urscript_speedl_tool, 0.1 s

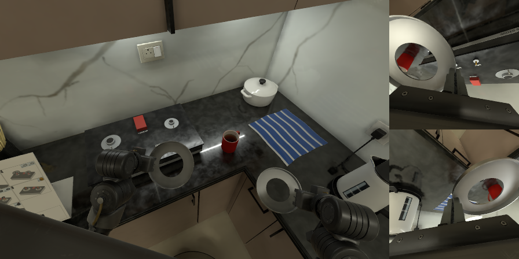R 353 581 216, 14 83 55, -97 0 25, 3. L -174 582 347, 14 83 55, -97 1 24, 3. Base. Camera 770, 0 76 65, 100 0 0

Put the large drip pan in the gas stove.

speedl(in_tool([0.000, 0.000, 0.000, 0.00, 0.00, 0.00]), a=5) # right
rq_move(255) # right
speedl(in_tool([0.002, 0.004, -0.004, 0.00, 0.00, 0.00]), a=5) # left
rq_move(255) # left
set_base([0.000, 0.000, 0.62])
